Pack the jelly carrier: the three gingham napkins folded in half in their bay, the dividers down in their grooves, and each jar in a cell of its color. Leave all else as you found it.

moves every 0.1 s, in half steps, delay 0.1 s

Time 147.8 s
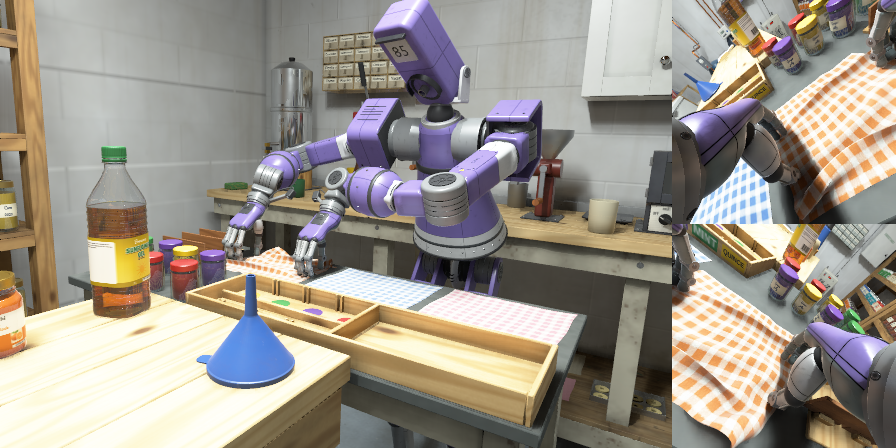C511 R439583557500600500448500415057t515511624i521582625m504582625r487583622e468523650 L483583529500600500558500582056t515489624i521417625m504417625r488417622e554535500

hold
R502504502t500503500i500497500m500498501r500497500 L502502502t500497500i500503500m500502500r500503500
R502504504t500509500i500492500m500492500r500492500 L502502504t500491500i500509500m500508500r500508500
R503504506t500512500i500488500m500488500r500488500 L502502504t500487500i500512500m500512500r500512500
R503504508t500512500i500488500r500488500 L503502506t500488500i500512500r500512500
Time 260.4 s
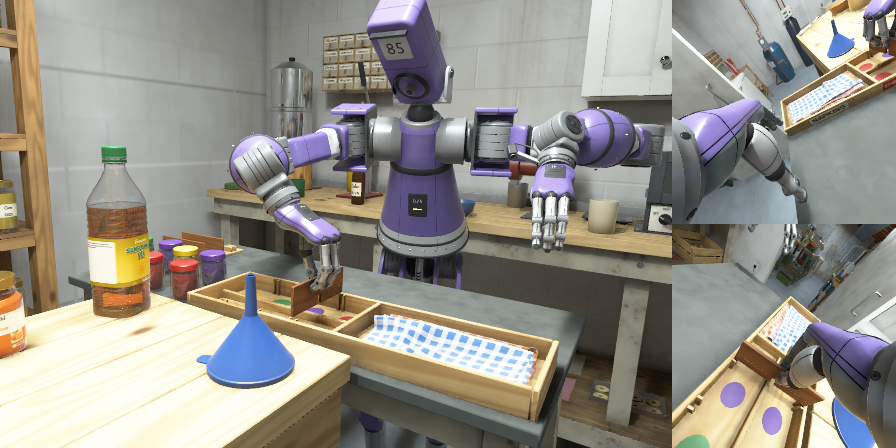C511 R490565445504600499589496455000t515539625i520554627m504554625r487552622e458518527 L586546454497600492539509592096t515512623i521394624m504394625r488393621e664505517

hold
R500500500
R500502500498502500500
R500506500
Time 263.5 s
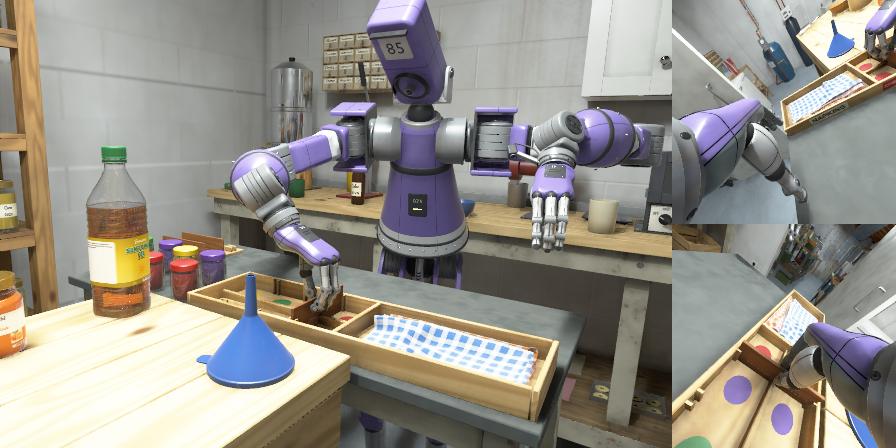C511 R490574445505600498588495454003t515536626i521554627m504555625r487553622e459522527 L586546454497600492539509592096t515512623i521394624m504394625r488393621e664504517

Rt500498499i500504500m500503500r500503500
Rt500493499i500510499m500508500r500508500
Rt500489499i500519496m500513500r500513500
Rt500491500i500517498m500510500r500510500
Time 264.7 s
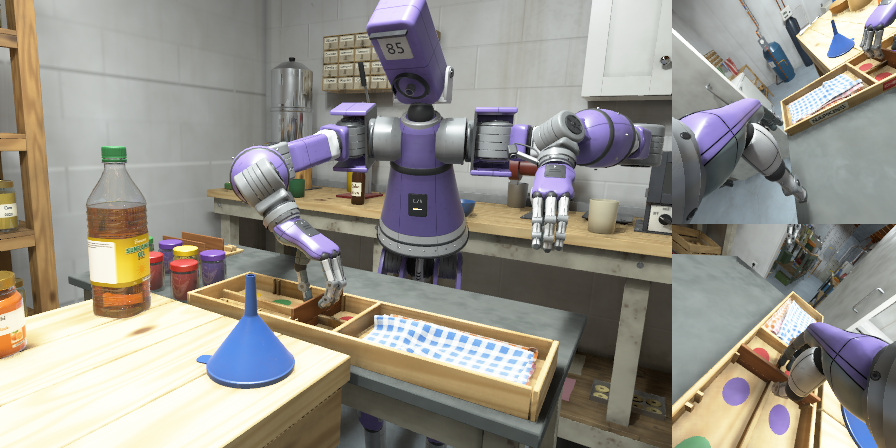C511 R490570445505600498588495454028t515525624i521568625m504568625r487568622e458520527 L586546454497600492539509592096t515512623i521394624m504394625r488393621e664504517

R486456518500514502500
R472458537502526504500
R455464564504532504500e422472577
R443468581504532504500e420470594
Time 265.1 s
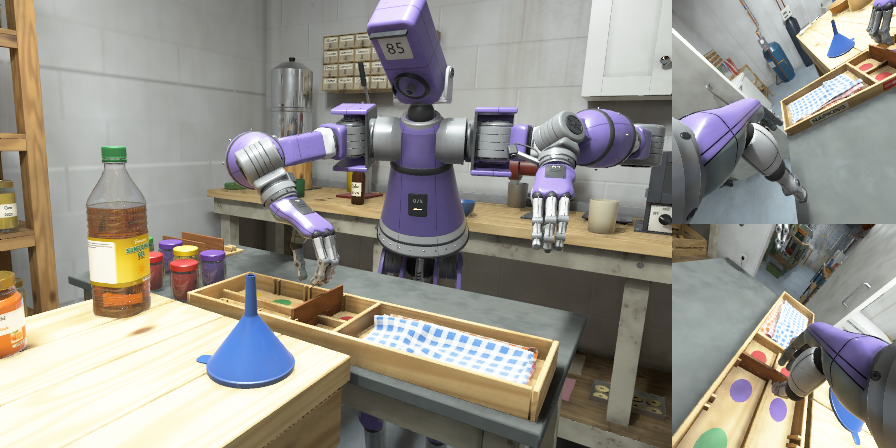C511 R485562453502600499581498441028t515525624i521568625m504568625r487568622e447516537 L586546454497600492539509592096t515512623i521394624m504394625r488393621e664504517

R438478588502532504500e427476601
R439486585502530502500e439486604
R441494583502530500500e451488600
R441496581502530500500e459486601
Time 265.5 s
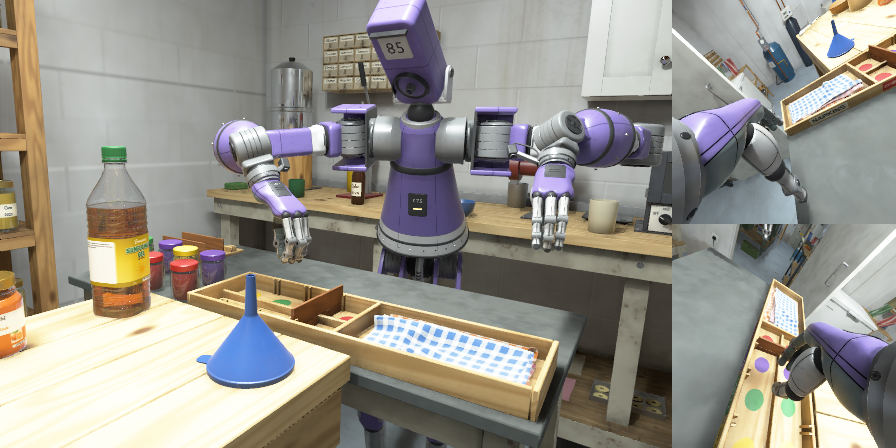C511 R472558470500600499565500424028t515525624i521568625m504568625r487568622e434512558 L586546454497600492539509592096t515512623i521394624m504394625r488393621e664504517

R441496581502528500500
R439496585502528500500
R441498585502528500500
R439500585500528500500
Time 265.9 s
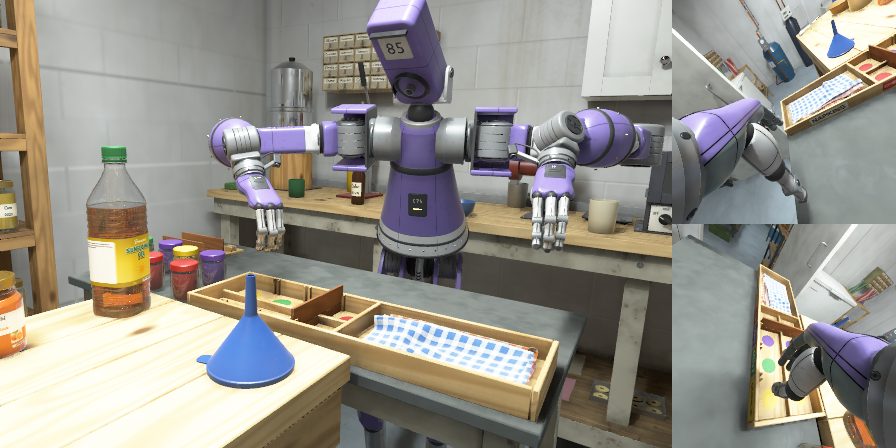C511 R459558487500600500548500412028t515525624i521568625m504568625r487568622e428509579 L586546454497600492539509592096t515512623i521394624m504394625r488393621e664504517

R439498583500530500500
R441498581502528500500
R441498581502528500500
R443500581502528500500
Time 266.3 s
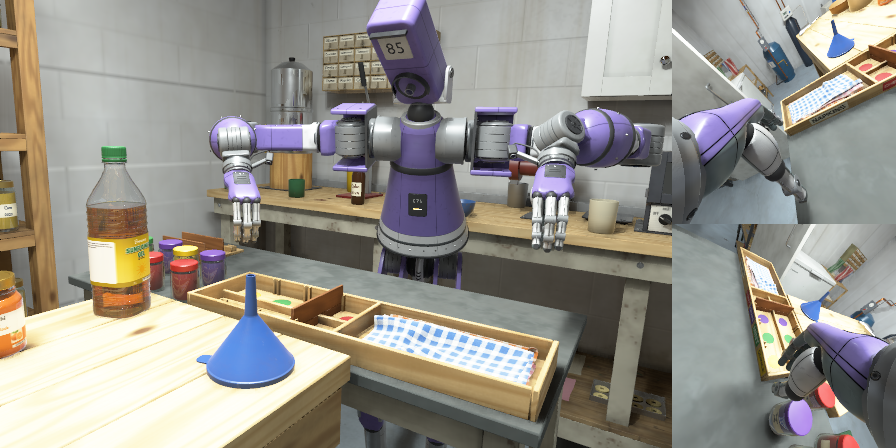C511 R447557504500600500529500404028t515525624i521568625m504568625r487568622e429506600 L586546454497600492539509592096t515512623i521394624m504394625r488393621e664504517

R447502579500530500500
R449502578500532500500
R448502576500532500500e531484581
R450504576502534500500e533488575 Le502496500
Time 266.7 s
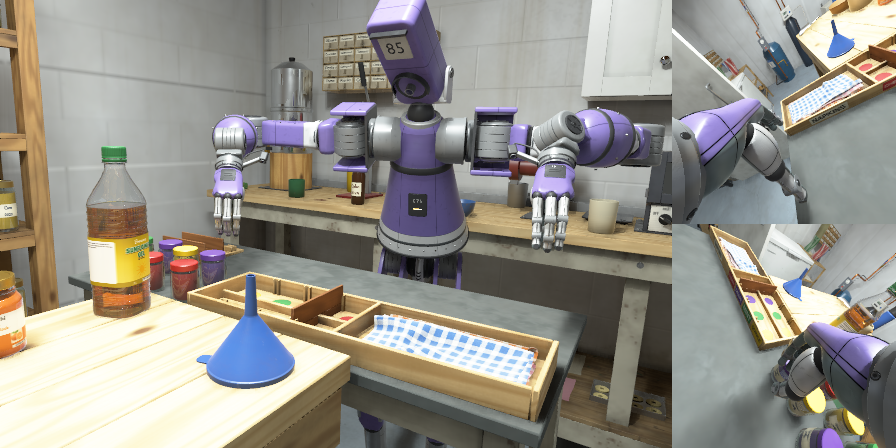C511 R436558520500600500507500400028t515525624i521568625m504568625r487568622e434502618 L586546454497600492539509592096t515512623i521394624m504394625r488393621e664505517

R452504574502534500500
R450504574500534500500
R452508574500532500500
R454506570500532500500
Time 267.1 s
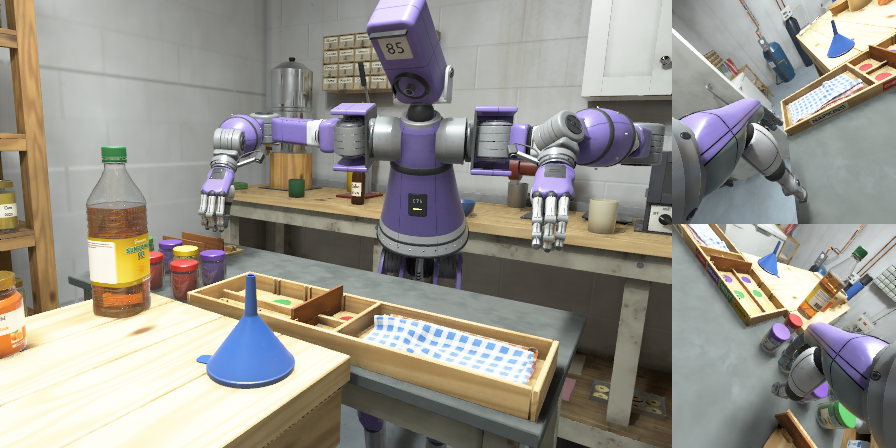C511 R426559535500600500483500401028t515525624i521568625m504568625r487568622e441498632 L586546454497600492539509592096t515512623i521394624m504394625r488393621e664504517

R454508570502532500500e538492550
R457508567502530500500
R455510568500526500500
R454514570500522500500
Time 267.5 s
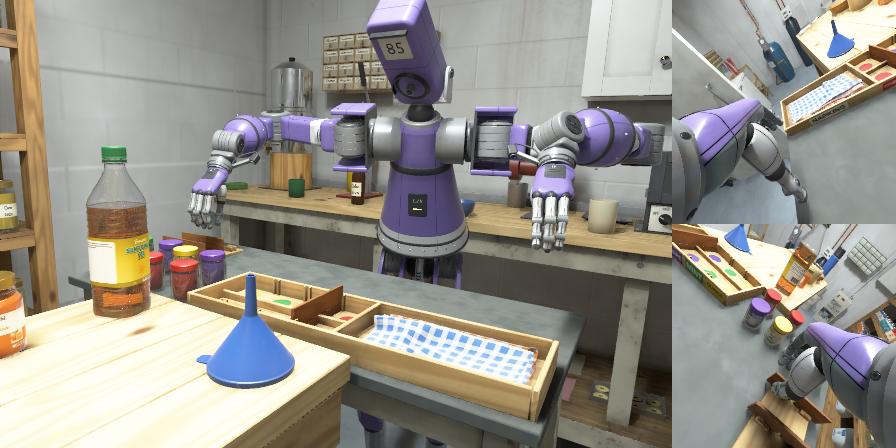C511 R416560549500600500463500407028t515525624i521568625m504568625r487568622e449497641 L586546454497600492539509592096t515512623i521394624m504394625r488393621e664504517

R454518570500518500500
R459520565500516500500
R469524550500514500500e518504516
R479526531500512500500e507506507
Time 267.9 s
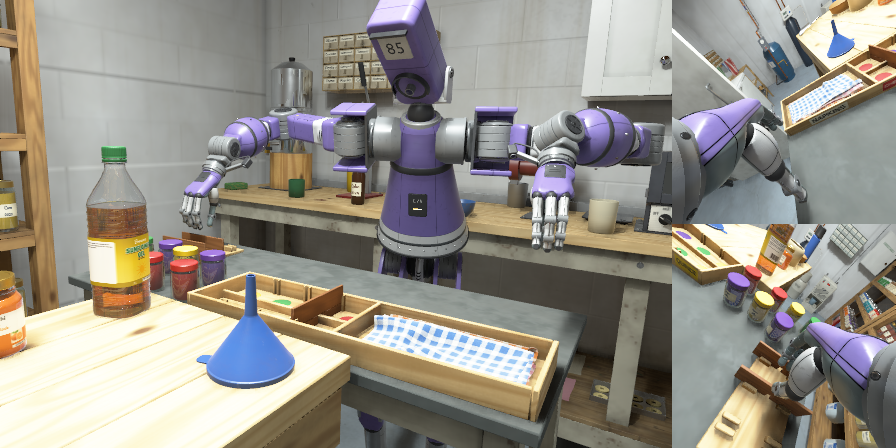C511 R408564562500600500452500412028t515525624i521568625m504568625r487568622e454496646 L586546454497600492539509592096t515512623i521394624m504394625r488393621e663504517

R489528513502508500500e498506500
R496530504
R500532500
R500532500500500502500
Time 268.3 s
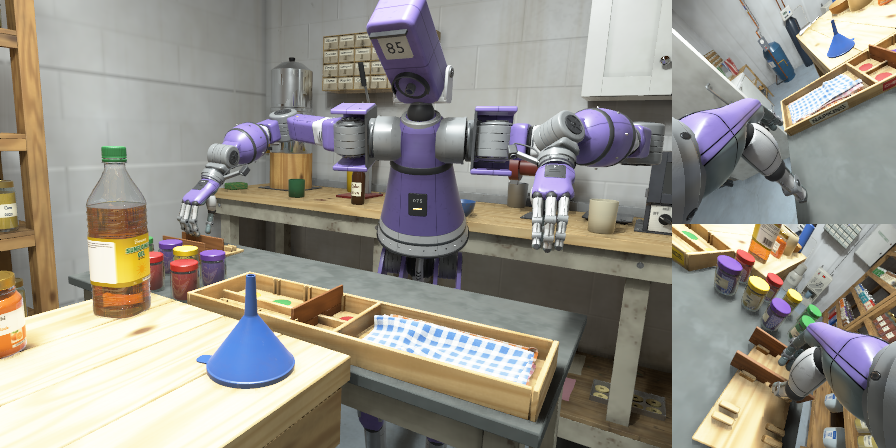C511 R406570564501600500449501414028t515525624i521568625m504568625r487568622e453497645 L586546454497600492539509592096t515512623i521394624m504394625r488393621e664504517

R500528500
R500520500
R500510500
hold
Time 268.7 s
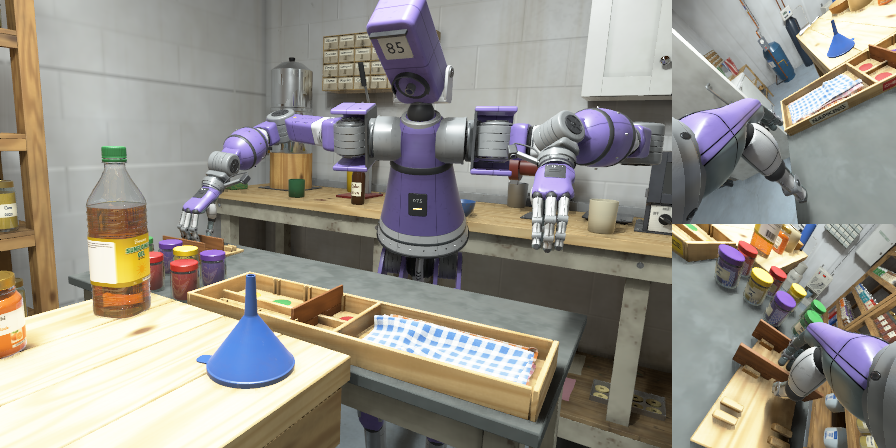C511 R406575564500600500449500414028t515525624i521568625m504568625r487568622e452497644 L586546454497600492539509592096t515512623i521394624m504394625r488393621e664504517

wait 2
Rt500506500i500496500m500495500r500495500
hold
Ri500496500m500495500r500495500
Rt500505500i500496500m500495500r500495500
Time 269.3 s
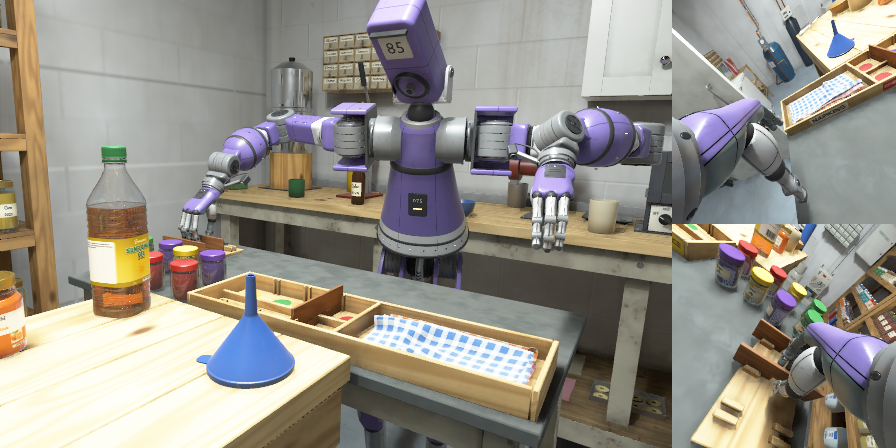C511 R407575564500600500449500414019t515530624i521565625m504564625r487564622e452497644 L586546454497600492539509592096t515512623i521394624m504394625r488393621e664504517

Rt500504500i500496500m500495500r500495500
Rt500504500i500496500m500495500r500495500
Rt500505500i500496500m500495500r500494500
Rt500505500i500496500m500495500r500495500
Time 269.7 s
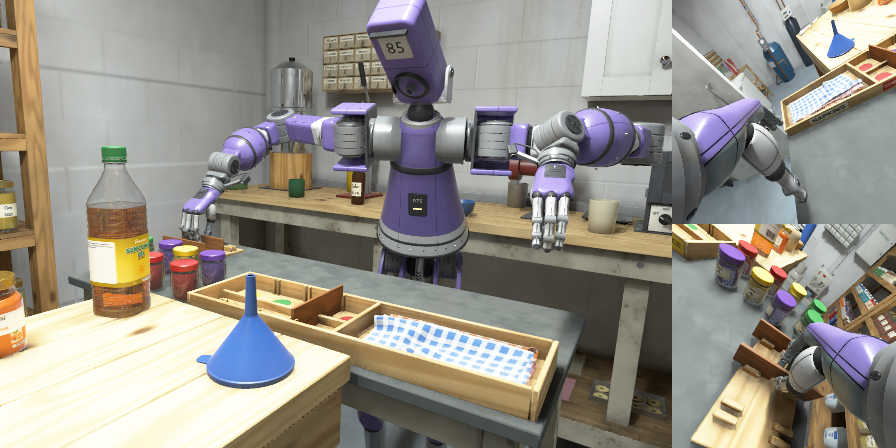C511 R407575564500600500449500414009t515535624i521560625m504558625r487558622e452497644 L586546454497600492539509592096t515512623i521394624m504394625r488393621e664504517

Rt500505500i500495500m500495500r500494500
Ri500495500m500495500r500495500
Rt500500499i500495500m500500499r501499500
Rt500500499i500495500m500501499
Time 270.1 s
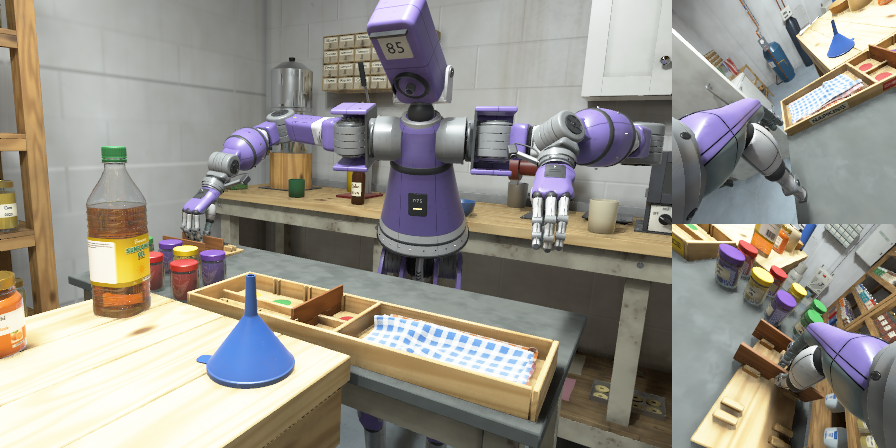C511 R406575564500600500449500414003t515537625i521555625m504554626r487553623e452497644 L586546454497600492539509592096t515512623i521394624m504394625r488393621e664504517

Rt501509498i499498499m500497499r501497499
Rt501517495i499495497m500494498r500497499
Rt502524492i499492496m500493498r500497498
Rt502523491i499490496m500493497r500496498
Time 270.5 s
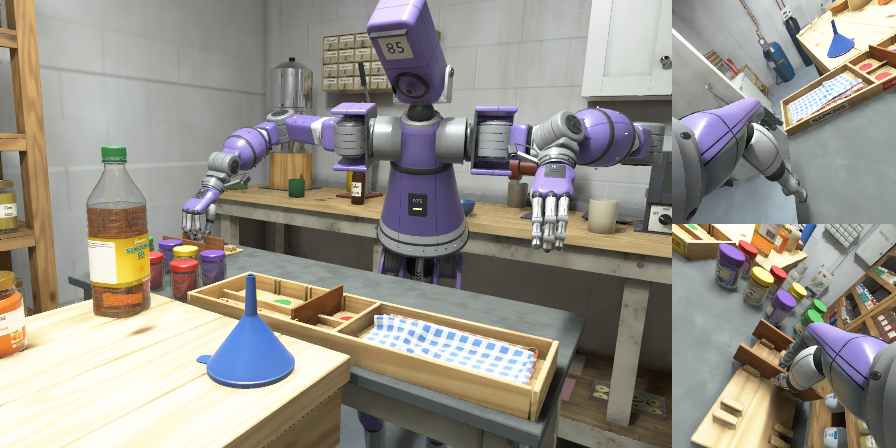C511 R407575564500600500449500414001t515538625i521554625m504554626r487553622e452497644 L586546454497600492539509592096t515512623i521394624m504394625r488393621e664504517

hold
Rm501492496
hold
Rr501495498
hold
R500498500
R500494500
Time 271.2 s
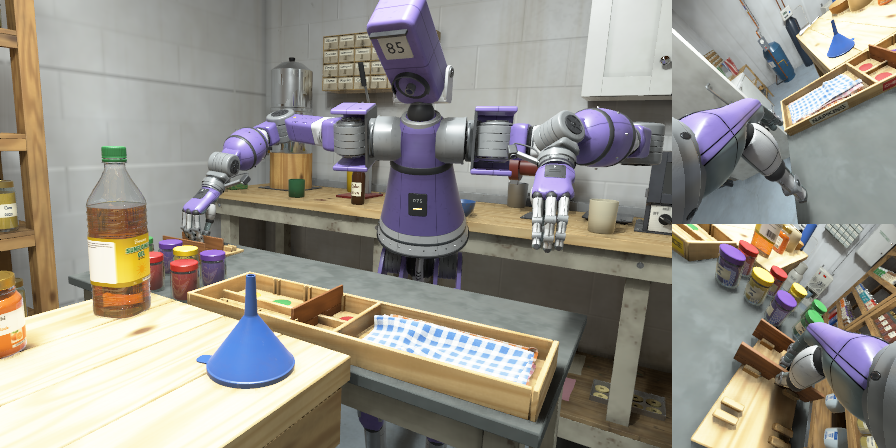C511 R407575564500600501449500414000t515539625i520554625m504554626r487553622e452497644 L586546454497600492539509592096t515512623i521394624m504394625r488393621e664504517

R500488502
R500478502
R502466500
R506454497e513496511
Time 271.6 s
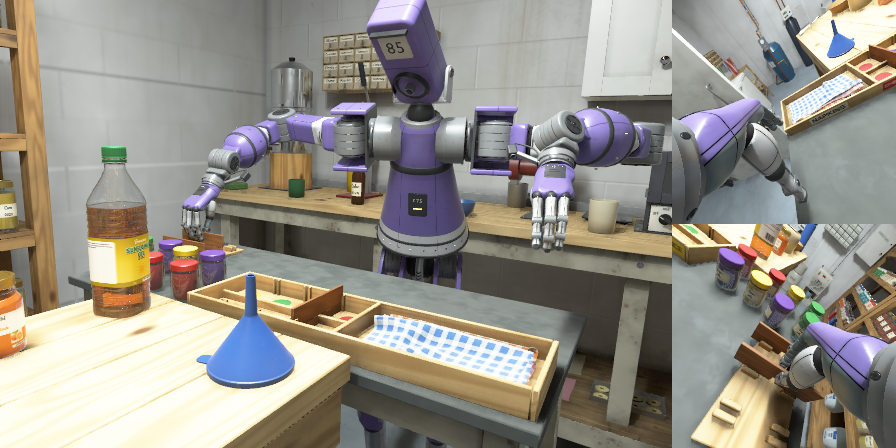C511 R407571564500600500449500414000t515539625i520554625m504553625r487552622e453496645 L586546454497600492539509592096t515512623i521394624m504394625r488393621e664504517

R515448490500498500500
R528444481500492500500t501521492i500488495r500499500
R543450471500486500500
R554458460500480500500
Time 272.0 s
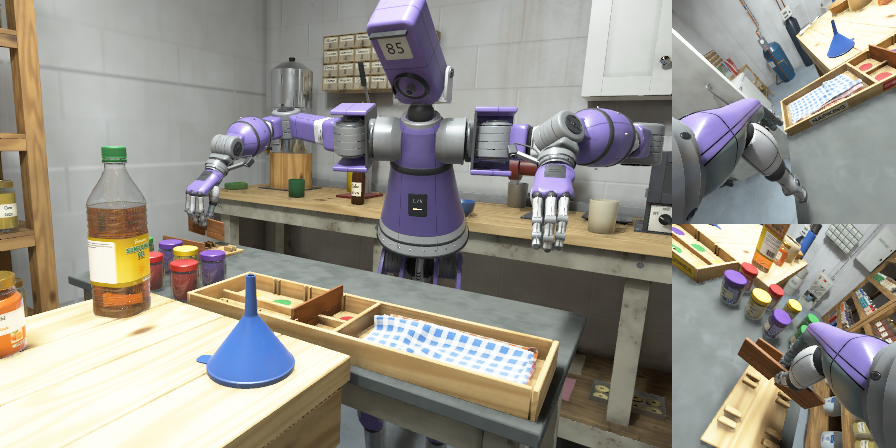C511 R412560561499600500453500412000t516539625i521555626m504553625r487551622e456494647 L586546454497600492539509592096t515512623i521394624m504394625r488393621e663504517

R561472449500476498500e487502489
R562482441500470498500t500520492r501498499e476508481
R561488433500466498500e464512470
R560492427500464500500
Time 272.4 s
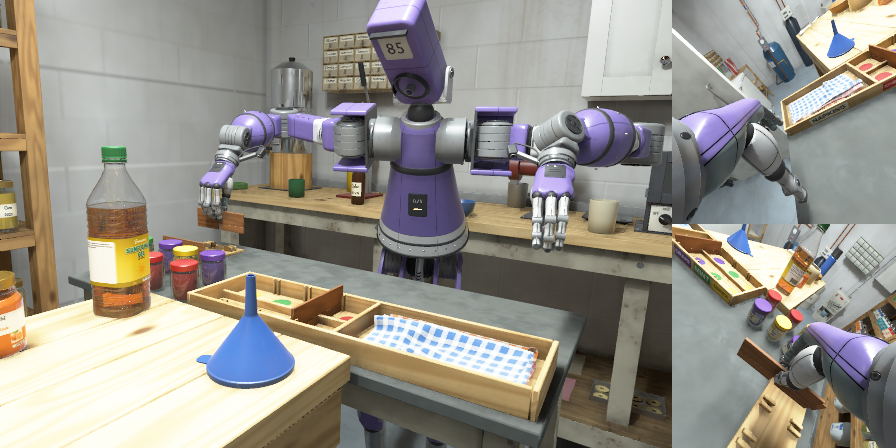C511 R425555549500600500472500404000t516539625i521555626m504553625r488551622e451495643 L586546454497600492539509592096t515512623i521394624m504394625r488393621e663504517

R558496425500464500500
R550496426500466500500
R544496425498466498500
R541498419498464498500
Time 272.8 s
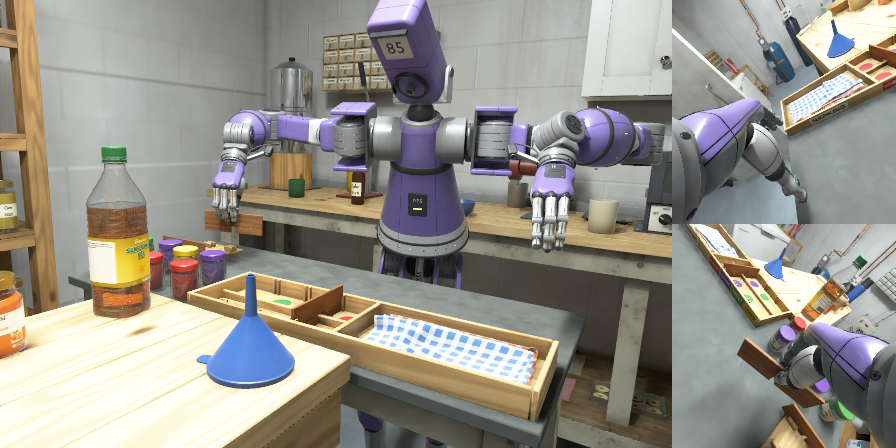C511 R436554534500600500497500400000t516539625i521555626m504553625r488551621e441498631 L586546454497600492539509592096t515512623i521394624m504394625r488393621e663504517

R537500415500464500500
R534500414500464500500
R534500414500464500500
R536498411498464500500
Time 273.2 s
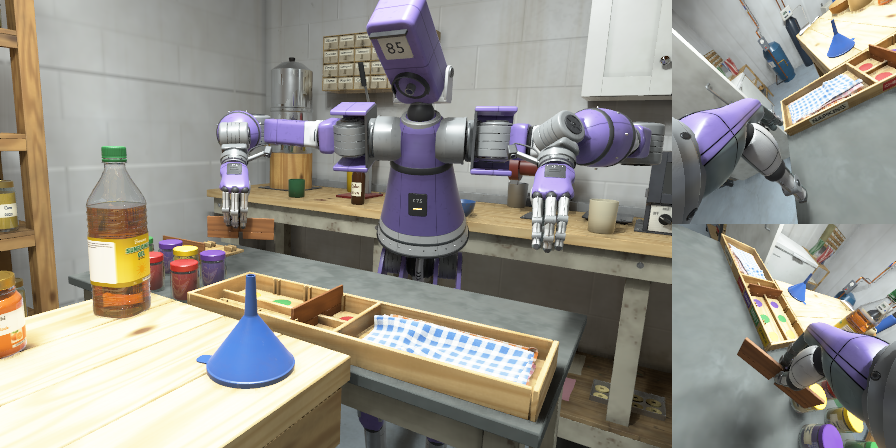C511 R443554516500600501523501403000t516539625i521555626m504553625r488551621e432502613 L586546454497600492539509592096t515512623i521394624m504394625r488393621e663504517

R538498411498466500500t499520492m500492496r500499500
R540500409498466500500
R542502409500464500500
R543502404500464500500e497520382
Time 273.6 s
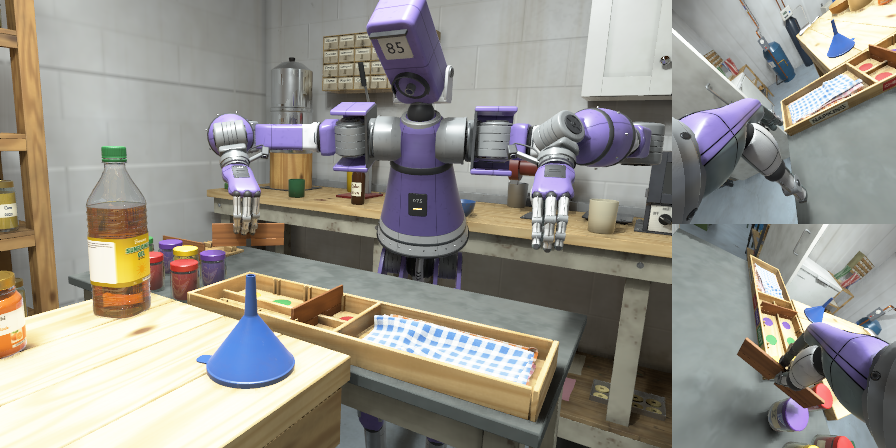C511 R451554498500600500546500411000t515539625i521555626m503553625r488551622e428508591 L586546454497600492539509592096t515512623i521394624m504394625r488393621e663504517

R544504406500464500500e505514385
R542504411498466500500
R541506415498466500500
R541506415498466500500
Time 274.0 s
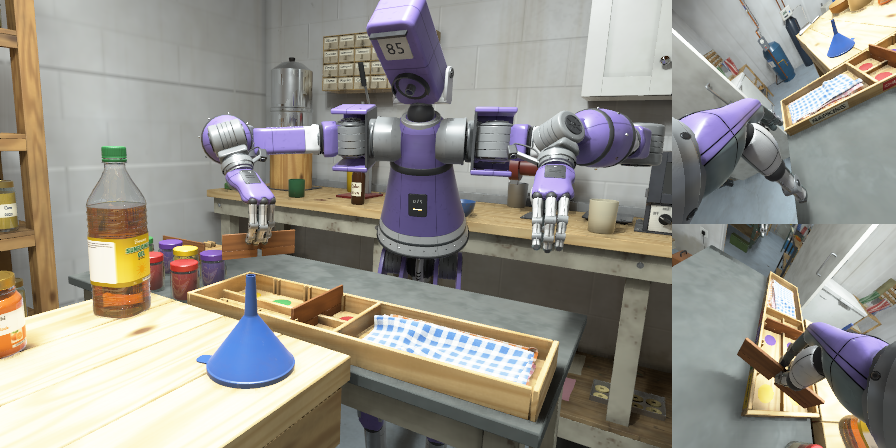C511 R460555479500600500567500426000t515539625i521555626m503553625r488551622e430511568 L586546454497600492539509592096t515512623i521394624m504394625r488393621e663504517

R541508417498468500500
R543510419498470498500
R544514425496468496500
R537520435496468496500
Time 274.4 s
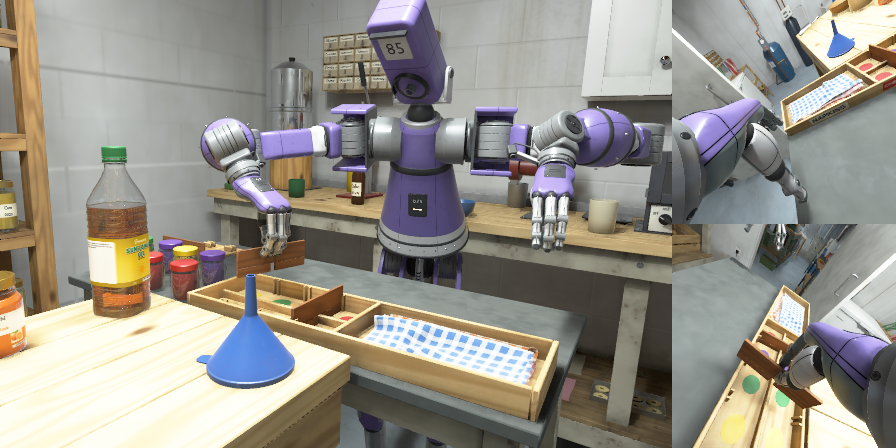C511 R469557463502600499583498444000t515539625i521555626m503553625r488551622e440514547 L586546454497600492539509592096t515512623i521394624m504394625r488393621e663504517

R525524453498476496500t498520492r500498499
R515528474498488498500
R507526487498496500500
R502522496
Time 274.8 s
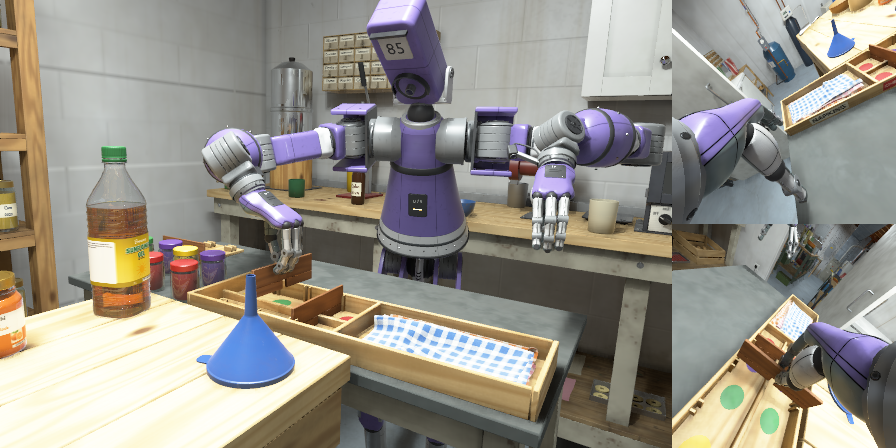C511 R473563456504600498589496454000t515539625i521555626m503553625r487551622e447517538 L586546454497600492539509592096t515512623i521394624m504394625r488393621e663504517

R502514498
hold
hold
hold
R500500500502498500500
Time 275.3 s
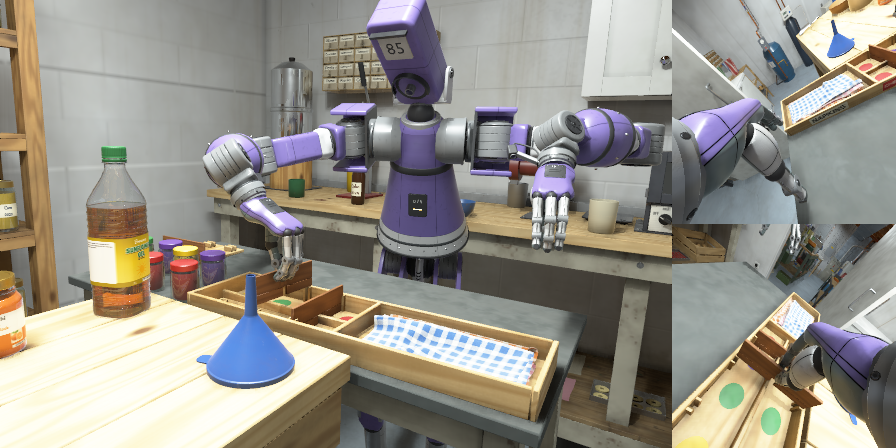C511 R474565456504600498589496454000t515539625i521555626m503553625r487551622e447518538 L586546454497600492539509592096t515512623i521394624m504394625r488393621e664504517

R500500500502496502500
R500500500502492502500
R500502500500490502500i499487494m502491495
R500500500500492500500
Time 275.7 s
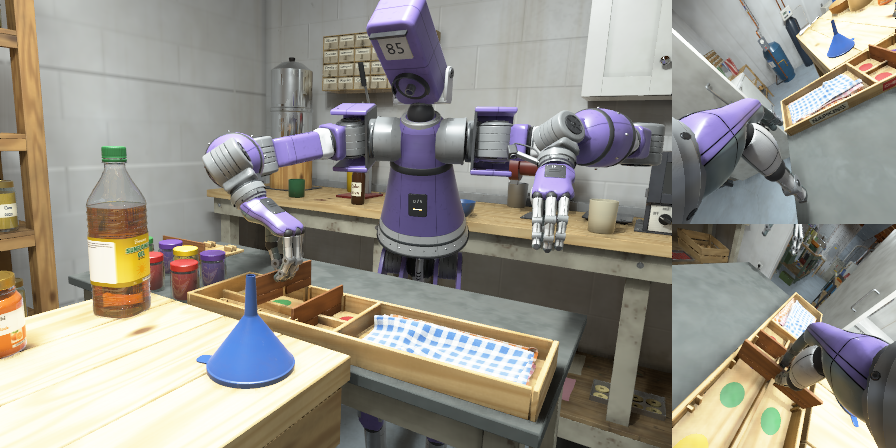C511 R474565456503600500590497457000t515539625i521555626m503553625r487551622e449518536 L586546454497600492539509592096t515512623i521394624m504394625r488393621e664504517

R500500500500494500500
hold
hold
hold
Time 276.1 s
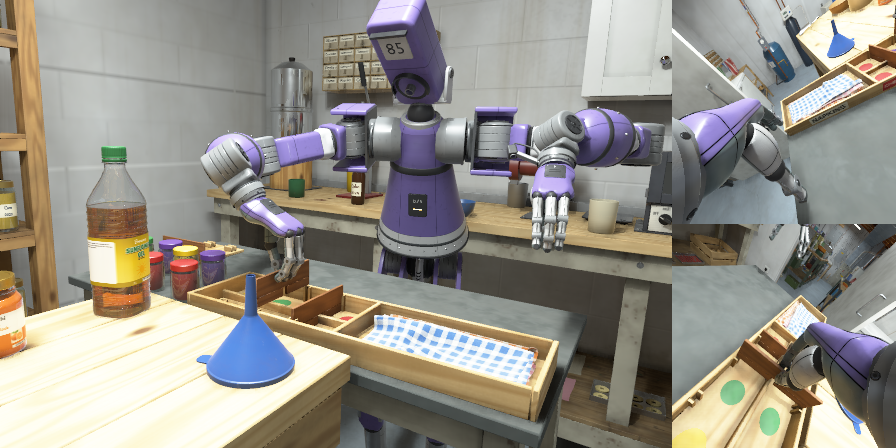C511 R474565456503600499592497461000t515539625i521555625m504552625r487551622e449518535 L586546454497600492539509592096t515512623i521394624m504394625r488393621e664504517

R500500500500502502500
R500502498
R500502498500500502500e502492496
R502504500500500502500
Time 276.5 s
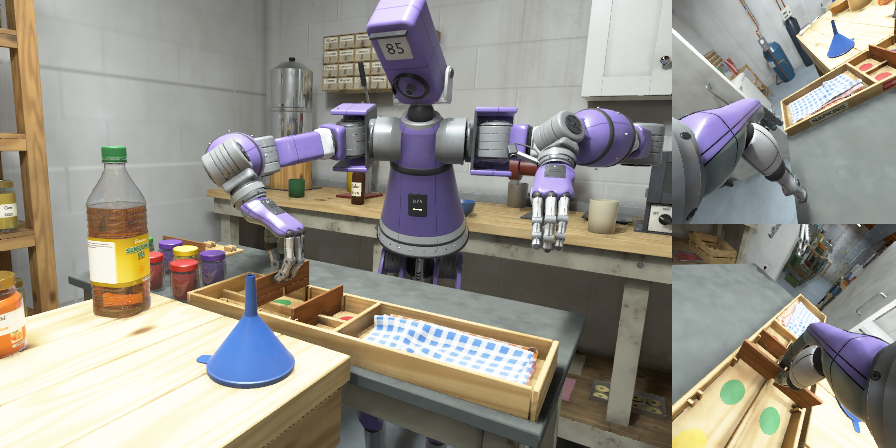C511 R474565455502600500592498460000t515539625i521555625m504552625r487551622e449517535 L586546454497600492539509592096t515512623i521394624m504394625r488393621e663504517

R500506500
R500510502
R500510500
R500510500
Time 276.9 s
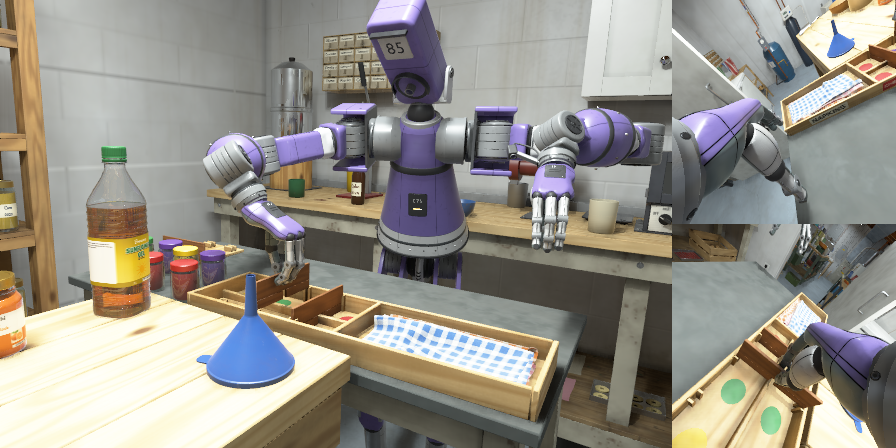C511 R474567456501600500592499460000t515539625i521554625m504552625r487551622e449517535 L586546454497600492539509592096t515512623i521394624m504394625r488393621e663504517

R500510500
R500508500
hold
hold
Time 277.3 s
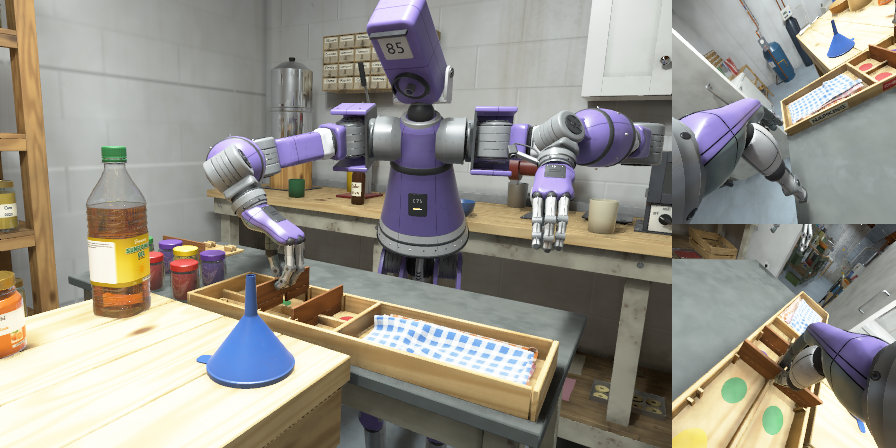C511 R474568455501600500592499460000t515539625i521555625m504552625r487551622e450518535 L586546454497600492539509592096t515512623i521394624m504394625r488393621e663504517

hold
R500504500
R500506500
R500510500
R500512500
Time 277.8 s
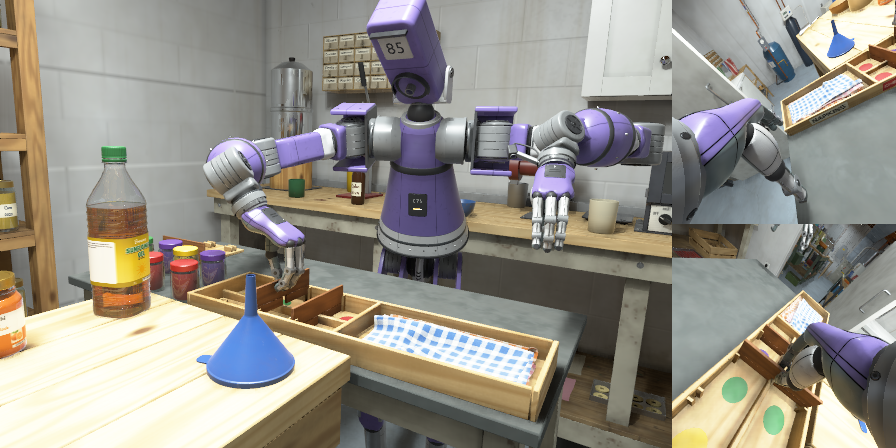C511 R474569455501600500592499460000t515539625i521555625m504552625r487551622e450519535 L586546454497600492539509592096t515512623i521394624m504394625r488393621e663504517

R500514500
R500514500
R500514500
R500514500
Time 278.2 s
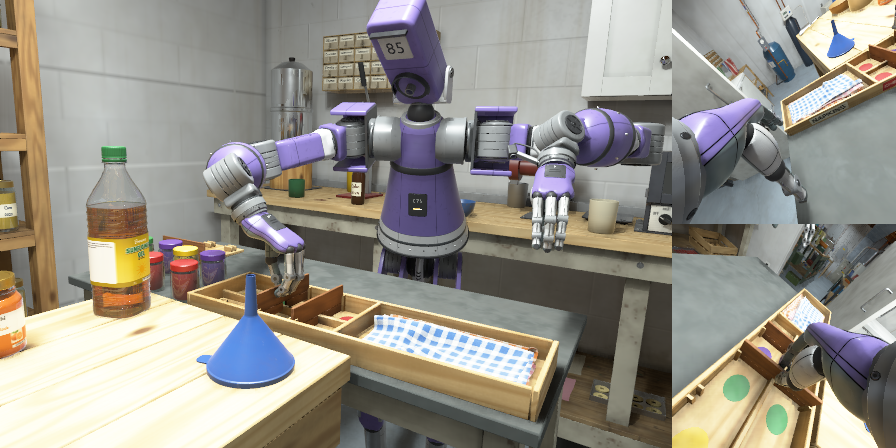C511 R474572456501600500592499460000t515539625i521555625m504552625r487551622e450520535 L586546454497600492539509592096t515512623i521394624m504394625r488393621e663504517

R500512500
R500508500
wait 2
Rt499510497i500494498m500496498r500499500
Rt499500500i500500501m500499500r500500501
R500502500t500499500i500501500m500501500r500501500
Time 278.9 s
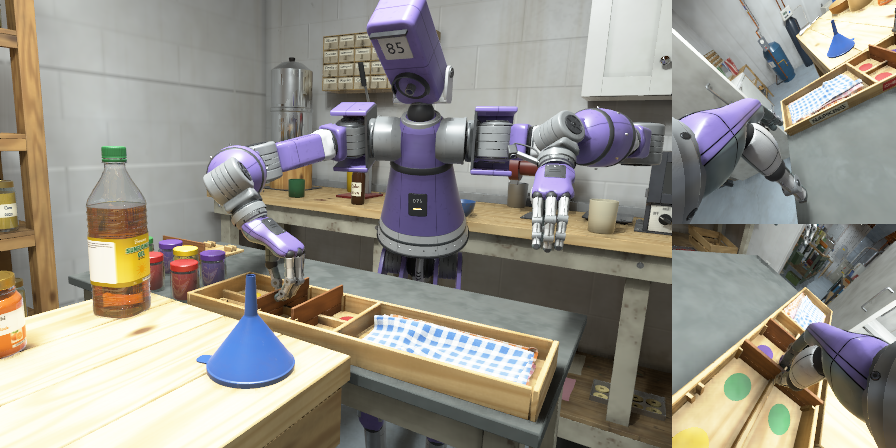C511 R474574455501600499592499460001t515538625i521555626m504553625r487551622e450521535 L586546454497600492539509592096t515512623i521394624m504394625r488393621e663504517

Rt500499500i500502500m500502500r500502500
R500500500t500499499i500502499m500503499r500503499
Rt500498500i500503500m500503500r500504500
Rt500491499i500508500m500509500r500508499
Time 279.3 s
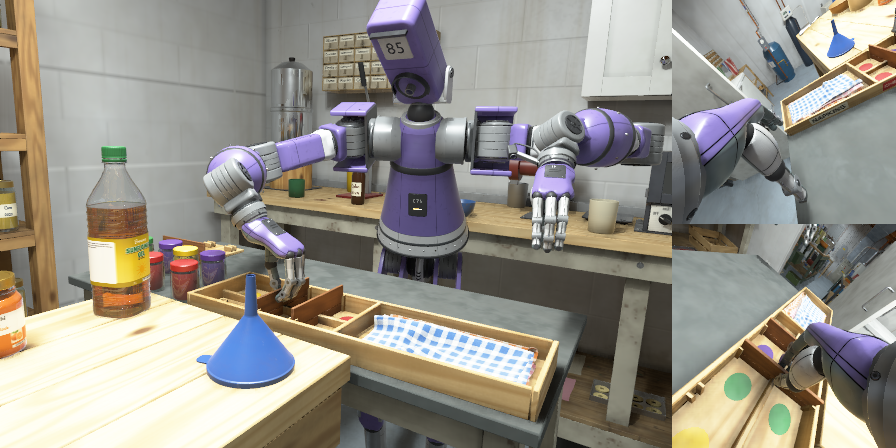C511 R474574456501600500592499460005t515536625i521558625m504556625r487554622e450521535 L586546454497600492539509592096t515512623i521394624m504394625r488393621e663504517

Rt500489500i500511500m500512501r500514500
Ri500508500
Rt500496500
hold
